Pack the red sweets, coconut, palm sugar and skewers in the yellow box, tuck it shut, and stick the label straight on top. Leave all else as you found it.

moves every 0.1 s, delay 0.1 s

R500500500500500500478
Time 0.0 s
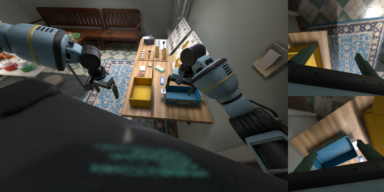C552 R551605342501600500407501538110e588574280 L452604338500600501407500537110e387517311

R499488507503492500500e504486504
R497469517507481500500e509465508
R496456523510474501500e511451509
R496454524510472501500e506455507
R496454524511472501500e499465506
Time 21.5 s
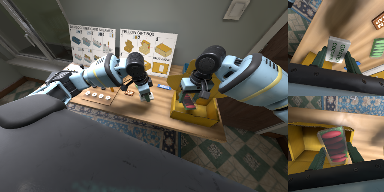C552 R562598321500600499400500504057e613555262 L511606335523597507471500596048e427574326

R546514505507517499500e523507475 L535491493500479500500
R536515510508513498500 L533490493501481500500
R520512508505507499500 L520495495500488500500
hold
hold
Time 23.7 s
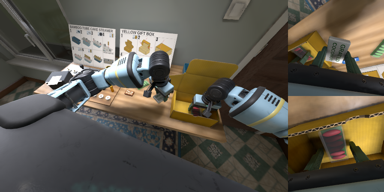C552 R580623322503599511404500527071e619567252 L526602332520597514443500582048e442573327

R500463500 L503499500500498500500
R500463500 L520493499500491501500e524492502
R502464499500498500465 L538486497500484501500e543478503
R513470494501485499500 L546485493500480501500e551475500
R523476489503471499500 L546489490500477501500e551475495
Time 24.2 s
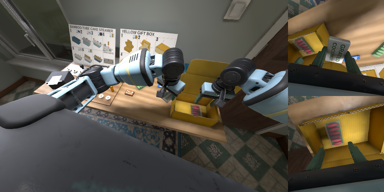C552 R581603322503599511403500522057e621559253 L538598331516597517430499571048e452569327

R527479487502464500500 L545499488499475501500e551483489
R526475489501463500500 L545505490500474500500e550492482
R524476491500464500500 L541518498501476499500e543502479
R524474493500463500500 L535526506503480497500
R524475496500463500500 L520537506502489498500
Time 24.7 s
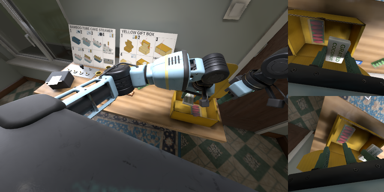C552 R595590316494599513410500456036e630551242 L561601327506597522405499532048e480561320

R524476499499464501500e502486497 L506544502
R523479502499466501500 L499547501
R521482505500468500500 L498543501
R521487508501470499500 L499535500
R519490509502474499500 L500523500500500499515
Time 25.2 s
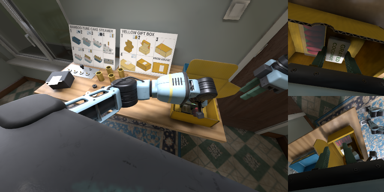C552 R608578316487599506455499411036e631546241 L565624328506597523404500527048e484572314

R512495506501484500500 L500512500
hold
hold
hold
hold
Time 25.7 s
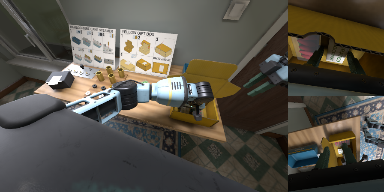C552 R612577318486599504473500404036e629544244 L565628328507597523404501527062e484575313

L498501501
L498488501
L499472501e500485508
L501462500
L500462499
L500462500
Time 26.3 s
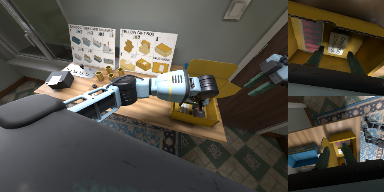C552 R612576318486599504473500404036e629544243 L565617328507597523404501527063e484569315

L496465501500500501527
L480471505501501500500
L461479511e464495521
L451488515500501500500e454499522
L449496516
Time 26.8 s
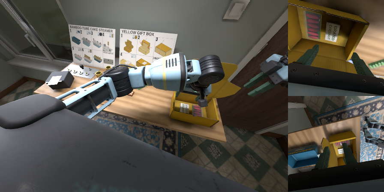C552 R612576318486599504473500404036e629544243 L556600331507597524404501528090e476563322

L449503516499501501500
L450506516
L450510516498501500500
L450513517e449506503
L451514518498501501500e450503500
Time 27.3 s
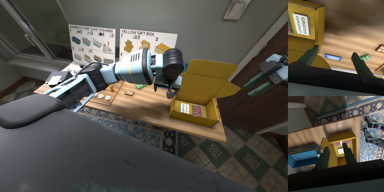C552 R612576318486599504473500404036e629544243 L525602341508597523405501530090e443568329

L452514517e452503497
L452515517498500501500
L452515517498501501500
L452514517498501501500
L452514517498501501500
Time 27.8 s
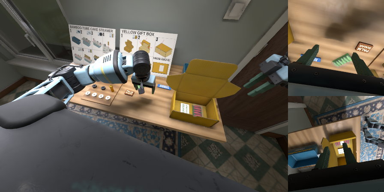C552 R612576318486599504473500404036e629544243 L499610350507598520405501531090e417569325

L452512518498501501500
L454510517498501501500
L472506510499501501500
hold
L500500500
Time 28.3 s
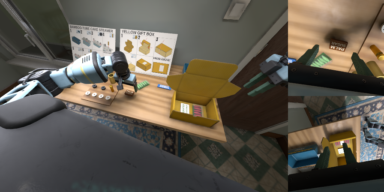C552 R612576318486599504473500404036e630544243 L478615358506598517406501533090e404568320

hold
L500503501e501497501
L500518506
L500532511499500501488
L500534509499500501500
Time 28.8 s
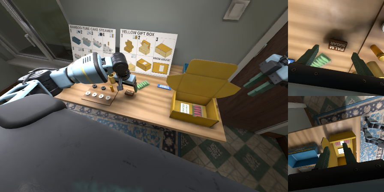C552 R612576319486599504473500404036e629544244 L478618359506598517406500533090e404568320

L501525506
R500499500 L501513503
hold
L500504500500500500460
L500504500500500501460
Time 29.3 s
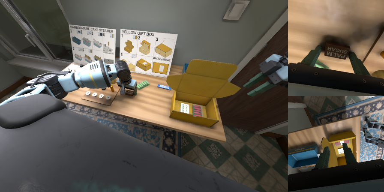C552 R612576319486599504473500404036e629544244 L478629362506599516406500533073e406573320

L500504500500500501460
L499504501500500500490
L499504501500500500490
L499504501500500501490
hold
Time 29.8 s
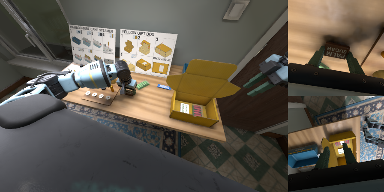C552 R612577319486599504473500404036e629544244 L478629362506599516406500533059e406573320

hold
L499494499
L498476496
L498459494
L497454492
L508459489500499500500e503485507
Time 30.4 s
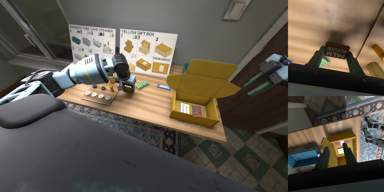C552 R612576319486599504473500404036e629544243 L477617360505599516406500533059e405569320

L526467486500499501500e521489514
L541477483499499502500e536495517
L548483480e543498516
L549488479500499501500
L549491478500499501500e547493512
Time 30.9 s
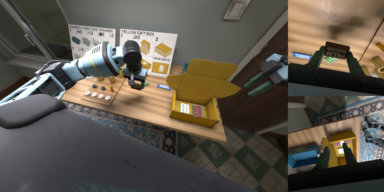C552 R612576318486599504473500404036e629544243 L498601349503599516405498531059e422564328

L550492479499499501500e547487510
L550494480499499501500e547484507
L550496479500499500500e548484504
L550496480501499500500e549489499
L550498481500499500500e551495495
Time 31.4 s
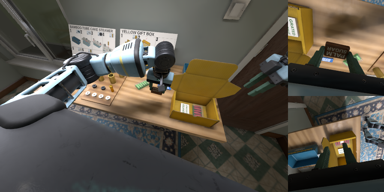C552 R612576318486599504473500404036e629544243 L523598339501599515405496529059e444558331

L551499481500499500500e551497491
L551502482e550498487
L552503484501499499500e549497483
L552509488501499498500e546500480
L550516494501499496500e541504479
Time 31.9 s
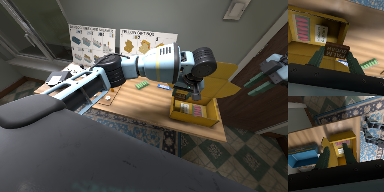C552 R612576318486599504473500404036e629544243 L552599329500599515404496527059e473555325

L537516499501499496500e528504483
L517508500
hold
hold
hold
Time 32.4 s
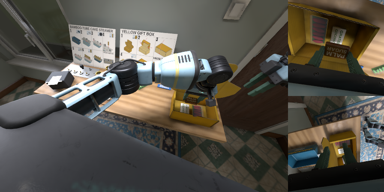C552 R612576318486599504473500404036e629544243 L565604328504599516404499526059e486556318

hold
L499518500
L498535499501501499500
L498539498
L499534498
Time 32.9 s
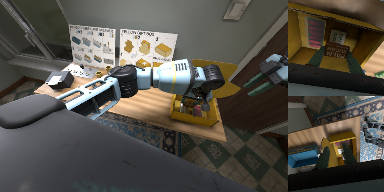C552 R612576318486599504473500404036e629544243 L564614328505598517404500527059e485561317

L500527498
L500519499500500500514
L500510500
hold
hold
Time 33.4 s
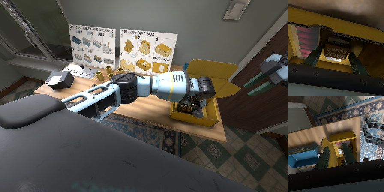C552 R612576318486599504473500404036e629544243 L564625327505598517404500527073e484568316

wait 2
L500496500
L500479500
L500460500e500478507
L500452500e500473507
L497455501500501500487e497477507
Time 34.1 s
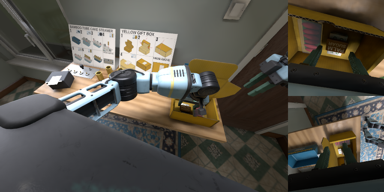C552 R612576318486599504473500404036e629544243 L564615327505598517404500527073e484563317

L479466504501508498500e475487517
L459479509503517497500e450495526
L449488514504522496500e437499526
L449494517505524496500
L452499521505527496500
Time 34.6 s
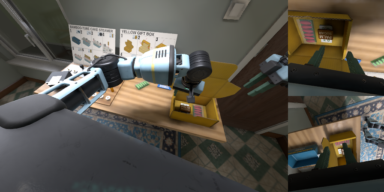C552 R612576318486599504473500404036e629544243 L549599331513597520412503547060e466556327

L455505526505529496500
L462512533506531496500
L470517538506533496500e452504498
L482520540506533498500e470499498
L493521541506533499500e490502499
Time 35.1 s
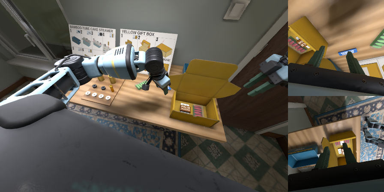C552 R612576318486599504473500404036e630544243 L527603347532593517452501588060e433559330

L504519540505532500500e509505500
L511517539504531501500e525505501
L516513535503527502500e536502501
L517509528503522502500
L518505522502518502500
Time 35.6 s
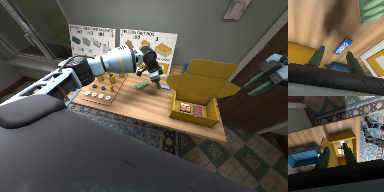C552 R612576318486599504473500404036e629544243 L530613370538593502512493599060e444561330

L518504520502517502500
L514504515502513502500
L506501506501506501500
L501499501
hold
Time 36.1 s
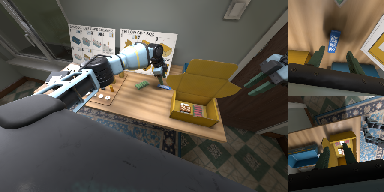C552 R612576318486599504473500404036e629544243 L536615377535593496533492594060e459560328

hold
L508518494
L515534488501500501488
L514535489
L510524496500499500460
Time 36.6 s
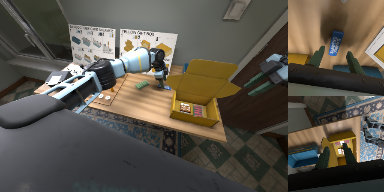C552 R612576318486599504473500404036e629544243 L539622375535594496533491594056e462563327

L505514499500499500460
L500500500500500500500
L500503499500500500507
hold
hold
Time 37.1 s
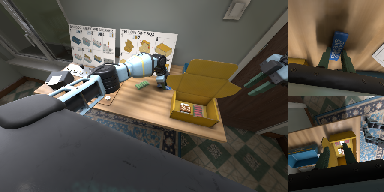C552 R612576318486599504473500404036e629544243 L541627374535594497533491594036e464566326

hold
L499501502497499501464
L499502502494499502500
L499502501495500501500
hold
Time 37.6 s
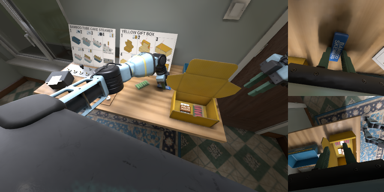C552 R612576318486599504473500404036e629544243 L541628374533594492532497595028e468565325

hold
L499500501
L495491501
L492479502
L491472503
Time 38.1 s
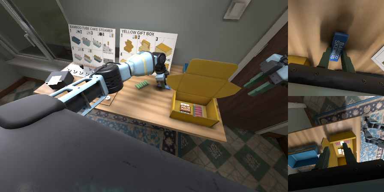C552 R612576318486599504473500404036e629544243 L539623374533594491532498595028e466563326

L489474501500500501500
L479481491501502503500
L469488481501504506500
L466491473501505507500e456495507
L475487466501504504500e459493505
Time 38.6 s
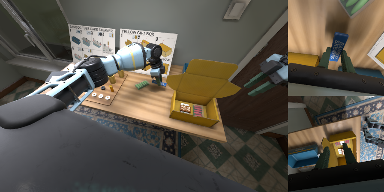C552 R612576318486599504473500404036e629544243 L527613368526596492537498593028e448560330

L484484459501502502500e463494502
L495483454502499500500
L506480452502498497500
L518482452501497495500
L527484453501496494500
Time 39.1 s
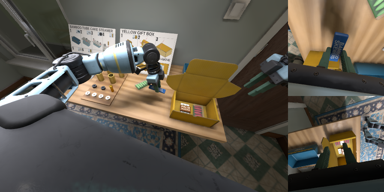C552 R612576318486599504473500404036e629544243 L526603344529596497535493593028e435558331

L537486456501496494500
L544489462500495494500e532498500
L549496471499496496500e542498498
L553502479498497498500e549501495
L553508489497498500500
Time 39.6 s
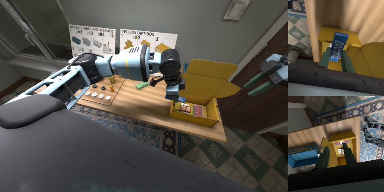C552 R612576318486599504473500404036e629544244 L548599326536593499527490596028e448558331

L548510498496500502500
L530508501
hold
hold
L499500501500500500500
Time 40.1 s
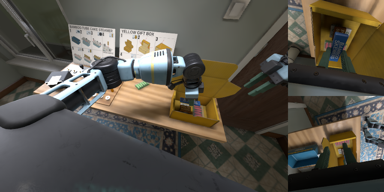C552 R612576318486599504473500404036e629544243 L564603324535594495527495596028e468559326

hold
hold
L500523500
L499544500
L500543501
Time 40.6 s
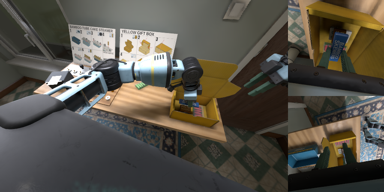C552 R612576318486599504473500404036e629544243 L564612324534594495527495596028e468564325

L501528502501500500515e501510496
L500515500
L499505500
hold
hold
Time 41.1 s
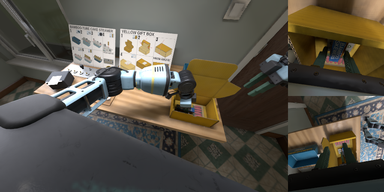C552 R612576318486599504473500404036e629544243 L564621325534594496527494596043e468567324

hold
L500497500
L500482499
L500466498
L499458497
L497460496498499501492
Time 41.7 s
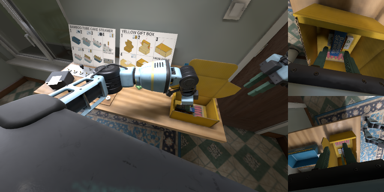C552 R612576318486599504473500404036e629544243 L564613324534594496527494596043e468564325

L486466490493494500500
L472474485488490499500e471495510
L464477493485493496500
L462477504484498493500
L463481516487502490500
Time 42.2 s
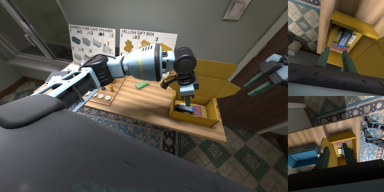C552 R612576318486599504473500404036e629544243 L554595320538591485517509598035e457559329

R501500501 L465484524492505488500
R502500508 L467487529497505488500
R504500515 L468488531503503488500
R505500517 L468490532509501488500
R505500517500500499500 L472491534512500489500e462499494
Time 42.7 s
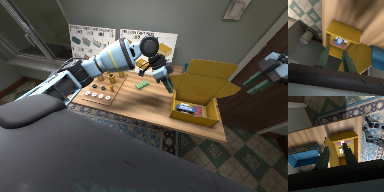C552 R613576322486599504473500404036e627544246 L534586333555579473526514595035e432564329

R505499517 L489495541508500493500e489496499
R505499517 L505498545e515495504
R504501511 L509501529
hold
hold
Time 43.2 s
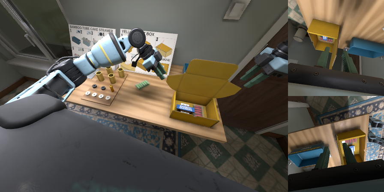C552 R615576330486599503473499404036e622542254 L529583353563575482527500596035e428563329

hold
hold
L501501501
R501501501
hold
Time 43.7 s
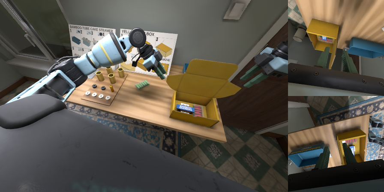C552 R615576330486599504473500404036e622542254 L529583353563576482527500596035e428563329

hold
hold
R497512498500500500488 L508509498500500500488
R494524496 L516518495
R495529497 L519522494
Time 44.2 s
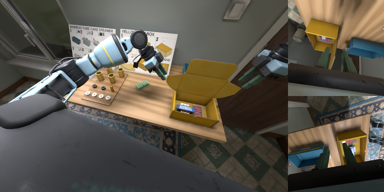C552 R615580330487599504473500404029e623543253 L532586352563576482527500596026e430563329

R496525499500500500476 L517519496501500500477
R497515500 L509512498
L502504499
L500501499
hold
